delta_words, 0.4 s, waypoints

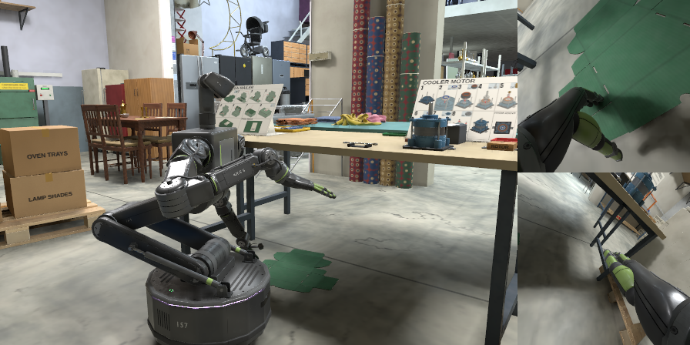R 140 351 1251, 17 98 6, 93 -18 32, 30, tips 56 104 74, 26 143 97, 4 153 102, -18 145 97, -40 123 85. L -49 939 2059, -9 98 -19, -47 -21 -86, 96, tips 15 12 123, 21 -104 125, 4 -102 125, -13 -107 122, -28 -105 102. Base. Camera 968, 0 18 98, 100 1 0

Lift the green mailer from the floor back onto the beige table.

R right 0 open 1t500500500i500500501m500500500r500500500l500499501 L left 5 down 4 near 9 tipnear 1 tipleft 1t500500500i500499500m499493501r500500500l500500500 B500500500
